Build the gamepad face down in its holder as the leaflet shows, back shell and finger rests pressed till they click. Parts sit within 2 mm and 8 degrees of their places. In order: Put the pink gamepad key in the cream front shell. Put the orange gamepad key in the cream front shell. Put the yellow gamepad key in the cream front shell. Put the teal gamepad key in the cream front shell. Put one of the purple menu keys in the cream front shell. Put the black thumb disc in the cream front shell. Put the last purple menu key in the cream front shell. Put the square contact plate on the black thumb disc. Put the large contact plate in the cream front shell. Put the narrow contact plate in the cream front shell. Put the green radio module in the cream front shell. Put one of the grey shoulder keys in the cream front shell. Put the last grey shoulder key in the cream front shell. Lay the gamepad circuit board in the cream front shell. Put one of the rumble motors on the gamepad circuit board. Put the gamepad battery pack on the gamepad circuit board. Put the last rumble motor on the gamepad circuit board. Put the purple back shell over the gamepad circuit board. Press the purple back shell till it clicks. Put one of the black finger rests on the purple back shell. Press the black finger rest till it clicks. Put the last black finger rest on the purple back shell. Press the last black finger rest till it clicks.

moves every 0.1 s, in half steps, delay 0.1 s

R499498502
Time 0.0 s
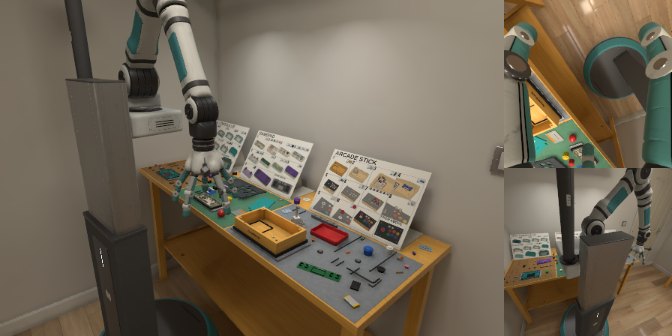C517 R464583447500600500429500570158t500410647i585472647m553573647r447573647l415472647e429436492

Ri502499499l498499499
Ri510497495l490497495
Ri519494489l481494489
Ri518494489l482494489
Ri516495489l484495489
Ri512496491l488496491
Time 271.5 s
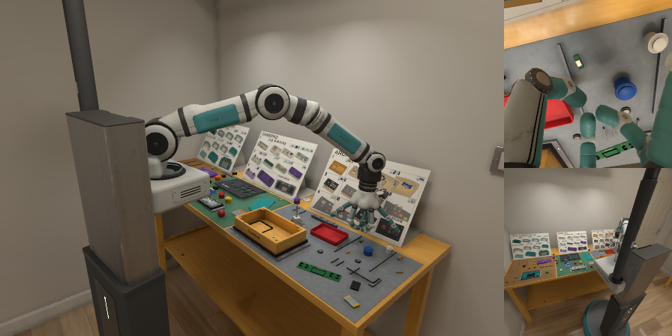C517 R596631492496600495448493415016t500484633i613463629m510513632r491513633l387463629e510518484

R510512517505534493500
R507516514504524495500
R504518510503514497500
R502510505501506498500
R499500502
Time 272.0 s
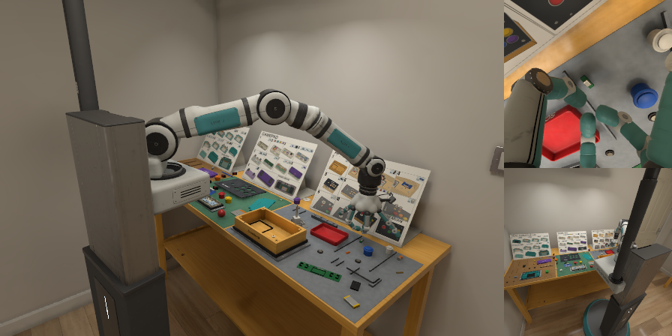C517 R599635496500600500426500433016t500484633i613463629m510513632r491513633l387463629e511522485

hold
hold
R498510499500498500500
R500522500500496500500
R499528497
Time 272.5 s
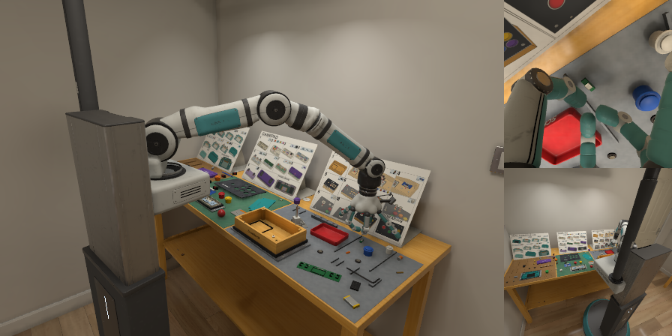C517 R600636497500600500426500433016t500484633i613463629m510513632r491513633l387463629e511523485

R501526498501498498500
R498524499500498500500
R496520500500498500500
R497512501
R498508499
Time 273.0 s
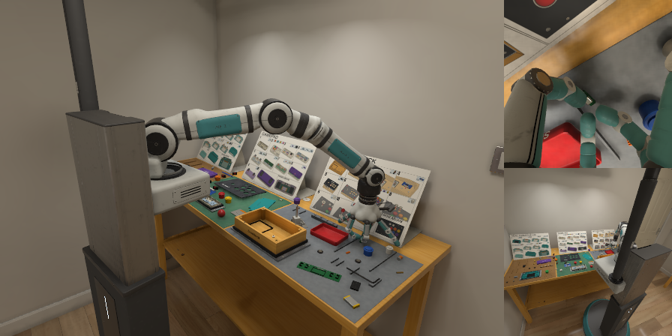C517 R600644496500600500427500431016t500484633i613463629m510513632r491513633l387463629e513529485

R498504499
hold
hold
Rt500502500m499499500r501499500
Rt500505500m497496500r503496500
Rt500505500
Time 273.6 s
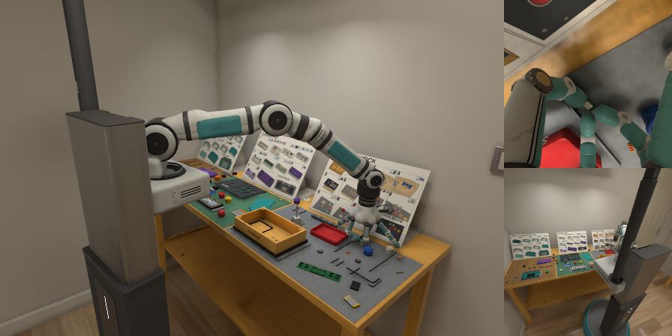C517 R600646496500600500427500431016t500484633i613463629m510513632r491513633l387463629e513530485

Rt500505500m497496500r503496500
Rt500505500m497496500r503496500
Rt500505500m497496500r503496500
Rt500501499m499499499r501499499
Rt500502497i497501503m498498497r502498497l504501503
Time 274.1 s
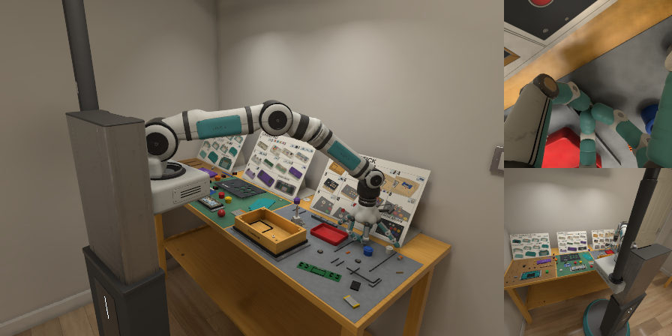C517 R600645496500600500427500431006t500490634i613463629m507509634r493509634l387463629e513530485

Ri495501504l505502505
R498496499i494502505l506502505
R497490501i494502505l506502505
R496484500l504501503
R496480498i496501503l504501503
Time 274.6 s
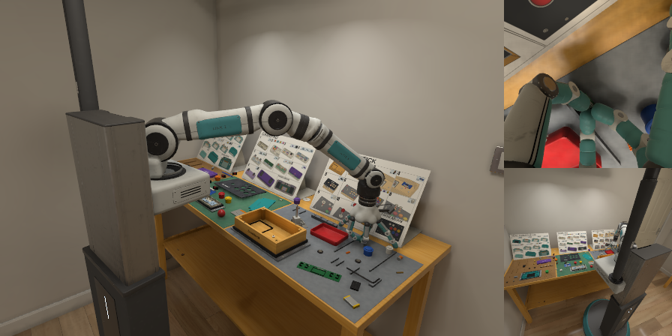C517 R600645496500600500427500431006t500490633i607465634m507509633r493508633l394465635e513530485

R498476499i496501503
R498476499
R497476501
R497480501
R498488499
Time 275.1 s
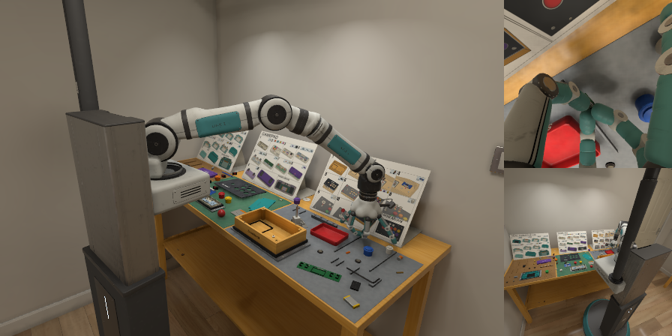C517 R600640496500600500427500431006t500490633i602467638m507509633r493508633l397466637e512525485

R498494499
hold
hold
R492480503
R482464508500498500500
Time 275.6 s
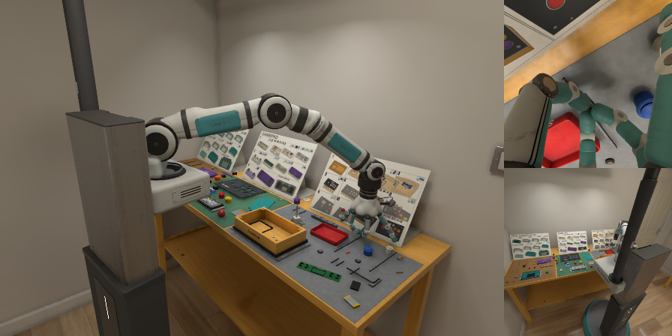C517 R600638496500600500427500431006t500490633i602467638m507509633r493508633l397466637e512525485

R461452521500494500500
R439450533500490500500
R419452545500484500500
R407460549500482500500
R403468553500478500500
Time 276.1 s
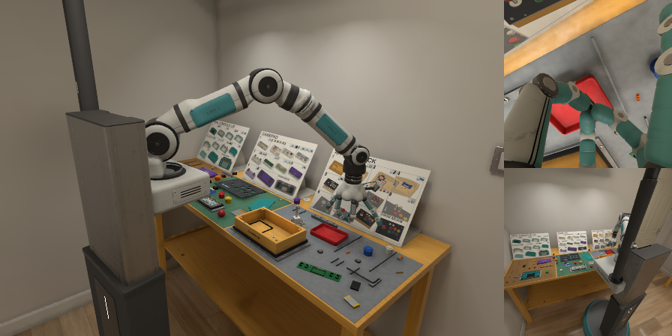C517 R585626505501600500434500425006t500490633i602467638m507509633r493508633l397466637e505506488

R402474555499476502500
R402480555499474502500
R403484553501472503500
R401486553501470503500
R400486554500470500500
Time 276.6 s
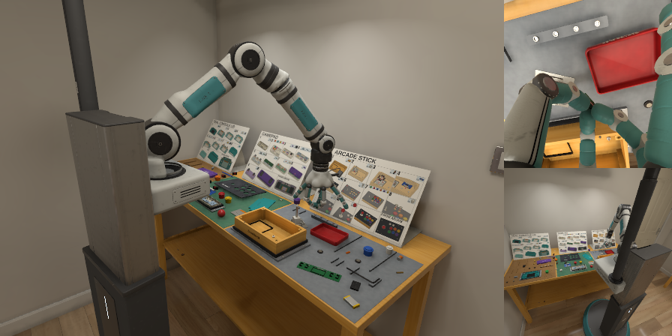C517 R561621518500600500452500412006t500490633i602467638m507509633r493508633l397466637e491488495

R400488554500468500500
R400492554501466503500
R403494553501466503500
R403496553500466500500
R400498554500466500500
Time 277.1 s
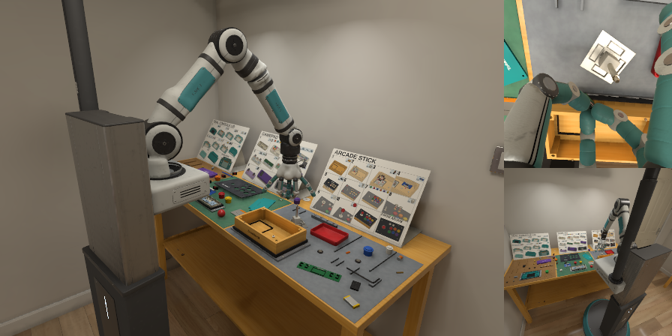C517 R532618535500600500485500401006t500490633i602467638m507509633r493508633l397466637e477478502

R400498554501466503500
R401500553501466503500
R403502553502466501500
R403504553502468501500
R403504553500468500500r503499498l501501501
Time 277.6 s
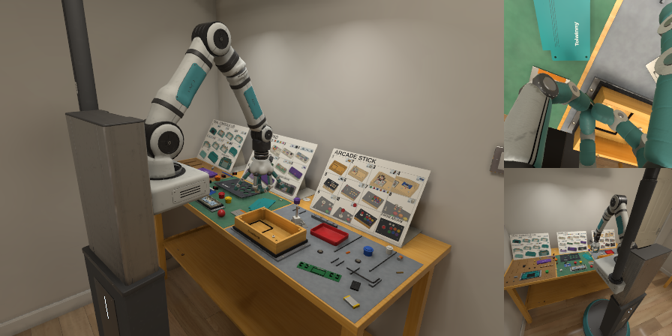C517 R505619551501600500517500401006t500490633i602467638m507509633r493508633l397466637e464473509

R403506553499468502500
R401510553501470503500
R404514551502472501500
R404516551502474501500
R404518551501476503500
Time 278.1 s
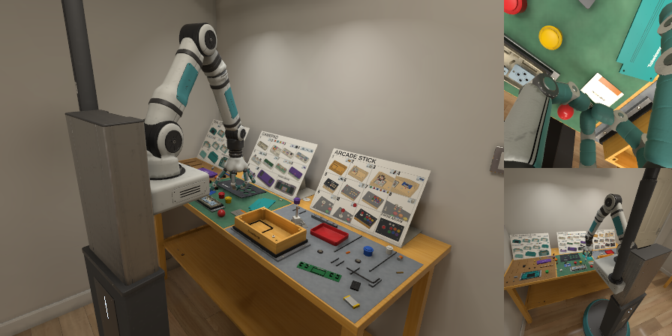C517 R478622566501600500544499410006t500490633i602467638m507509633r493509633l398467638e452473517

R405524552501478503500
R411532548502480501500
R419536545502484501500
R437542533501490503500
R459546522502494501500
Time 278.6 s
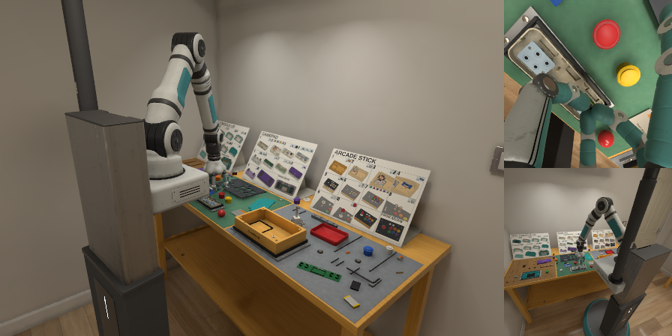C517 R453631579501600500560499420006t500490633i602467638m507509633r493509633l398467638e442478529

R481542510502496501500
R495532502
R499516497
hold
hold
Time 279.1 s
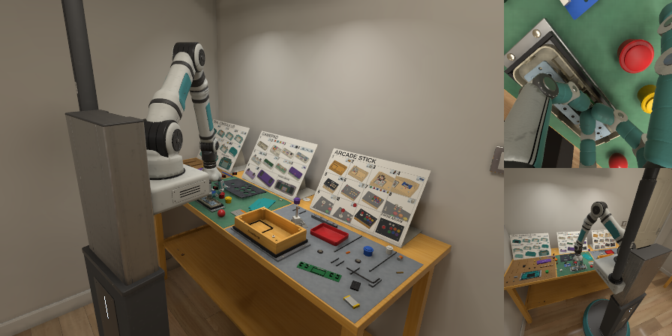C517 R449639582500600500562500422006t500490633i602467638m507509633r493509633l398467638e440485537

hold
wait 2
R503498497
R504498495
hold
hold
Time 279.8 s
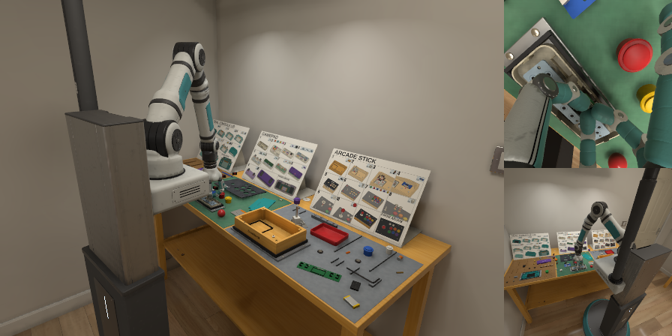C517 R450639581500600500562500422006t500490633i602467638m507509633r493509633l398467638e440485537

hold
R501504498
R501508498
R499508497
hold
R500500496
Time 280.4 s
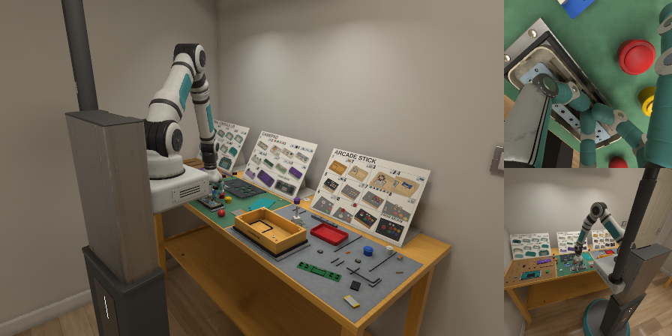C517 R450641582500600500562500422006t500490633i602467638m507509633r493509633l398467638e440486538

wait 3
Rt500501499m499499499r501500499
R501498498t500501500m500499500r500499500
Rt500499500m500501500r500501500
Rm501501500r499501500
Rt500498500m501502500r499502500
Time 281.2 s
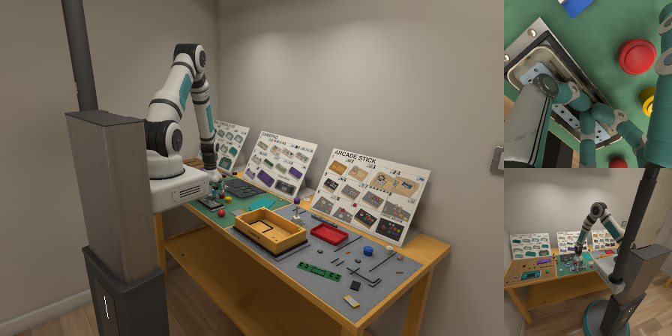C517 R450641581500600500562500422006t500490633i602467638m508509633r493509633l398467638e441486538

Rt500496500i505498496m502503500r498503500l495498496
Ri508498494m501502500l492497494
Ri509497493r499502499l491497493
Ri507498495l494498494
Rm499500499l496499496
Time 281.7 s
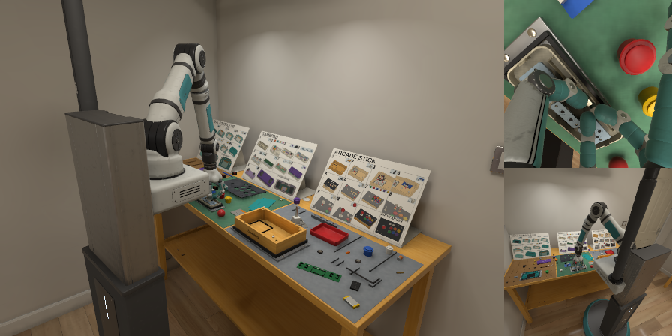C517 R450641581500600500562500422013t500485633i609465633m509512633r491512633l391465633e441486538

Rl497499497
R499494497i502500498l498499498
R499488497
R501482498i503499497l496499496
R501478498l496499496
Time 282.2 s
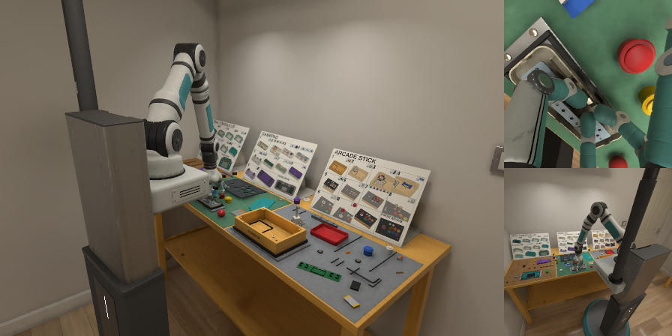C517 R450640581500600500562500422013t500485633i611464631m508512632r491512632l390464632e440486538

R501474498
R500474496
R500476496
R499482497l498499497
hold
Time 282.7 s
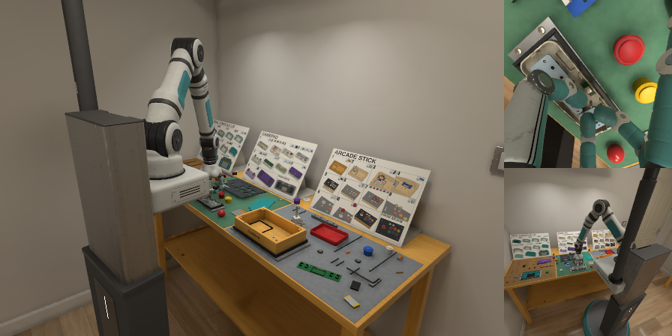C517 R450634581500600500562500422013t500485633i612464630m508512632r491512632l390465632e440482534

hold
Rl498499498
Rl498499498
R502498496t500497499m502503500r498503500
Rt500493499m504506500r496505500l496499496
Rt500491499m506507500r495507500
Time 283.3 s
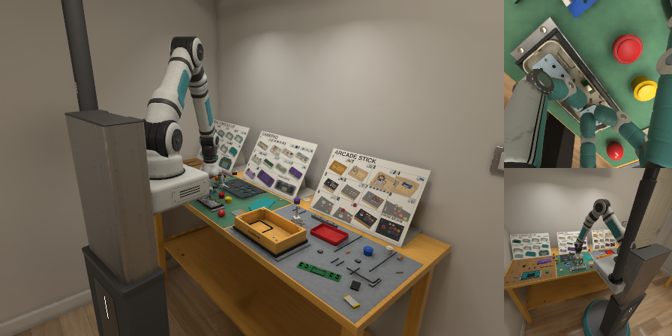C517 R450633581500600500562500422016t500484633i612464630m509513632r490513632l392465633e439481533

Rt500493500
hold
hold
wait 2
B500502500
B501508500
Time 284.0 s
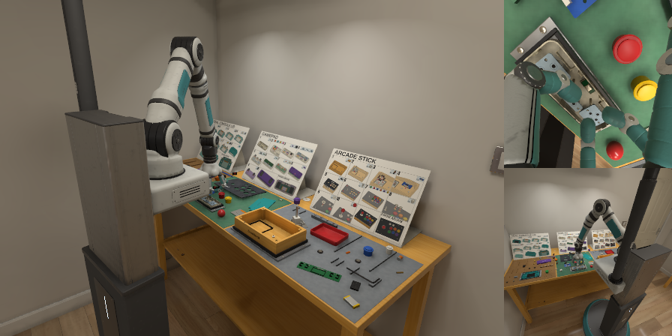C517 R450633581500600500562500422032t500475632i612464630m514519632r486519632l392465633e439481533

B502516500
B504525500
B505533500
B506541500
B507547500
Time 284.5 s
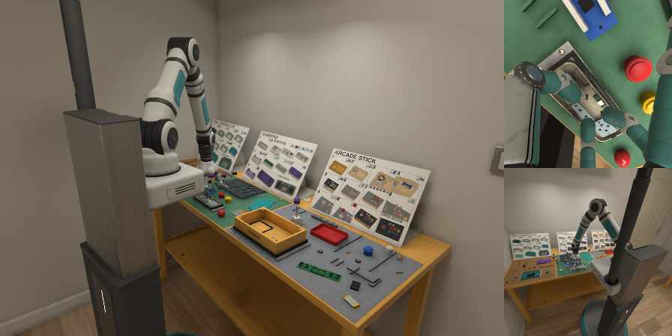C517 R444633589500600500562500422032t500475632i612464630m514519632r486519632l392465633e433481542

B507553499
B508557499
B509561500
B509564500
B509565500
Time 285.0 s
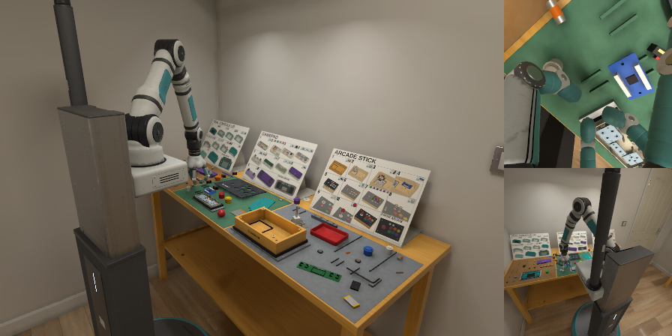C517 R425633613500600500562500422032t500475632i612464630m514519632r486519632l392465633e415481565

B509566500
B509565500
B509563499
B509560500
B508556500
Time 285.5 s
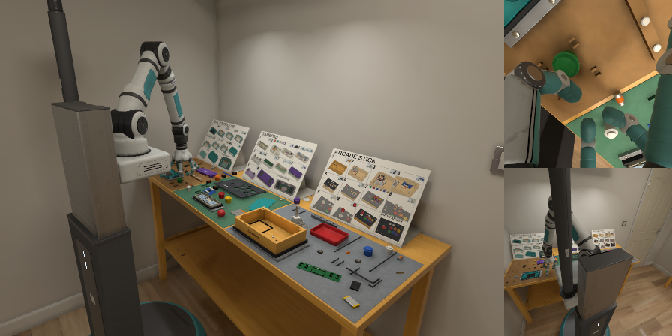C517 R403633641500600500562500421032t500475632i612464630m514519632r486519632l392465633e393481593

B507551500
B507545500
B506539500
B504531500
B503523499
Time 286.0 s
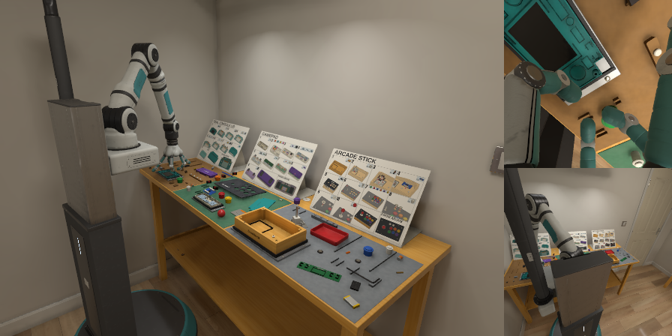C517 R387633663500600500562500421032t500475632i612464630m514519632r486519632l392465633e376481614

B502514500
B501506500
hold
hold
hold
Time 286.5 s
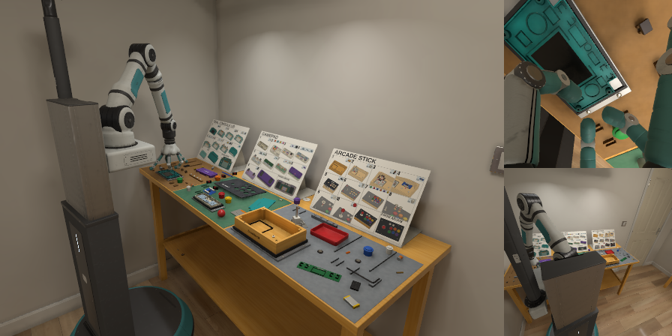C517 R383633668500600500562500421032t500475632i612464630m514519632r486519632l392465633e372481620

hold
hold
hold
hold
R490494509
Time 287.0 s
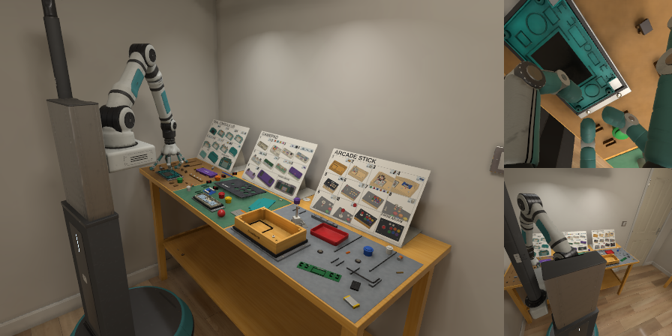C517 R382633668500600500562500421032t500475632i612464630m514519632r486519632l392465633e372481620

R480490524500498500500
R466490542500496500500
R455492557500496500500
R446494569500494500500
R442498576500492500500
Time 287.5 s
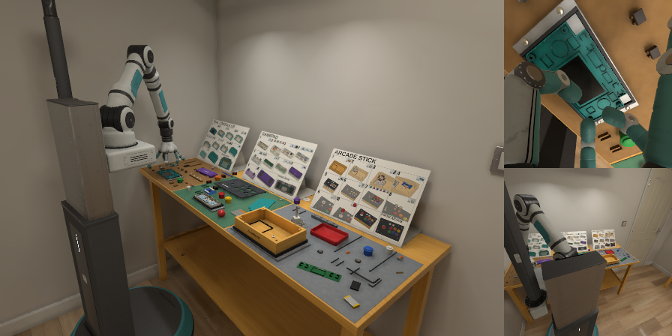C517 R376632677500600500563500423032t500475632i612464630m514519632r486519632l392465633e368483623

R442500576502492501500
R446502571502494501500
R453502559
R462504547500496500500
R474506533
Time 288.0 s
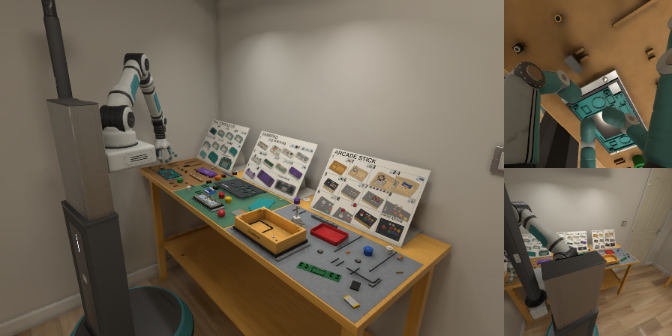C517 R361632697500600500568500426032t500475632i612464630m514519632r486519632l392465633e360492631

R483508521
R492504510
R498500499502500501500
hold
hold
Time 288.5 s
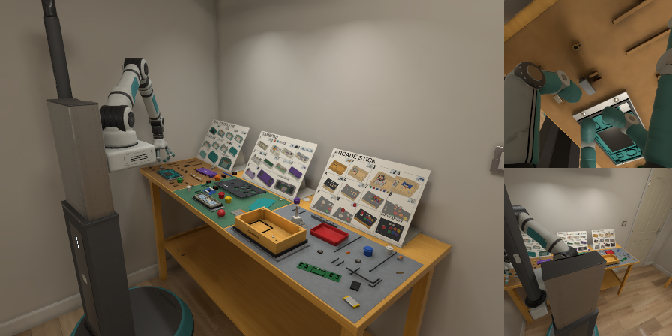C517 R356634703500600500569500427032t500475632i612464630m514519632r486519632l392465633e357496634

R499510497
R499522497
R499526497
R501526498
R501524496
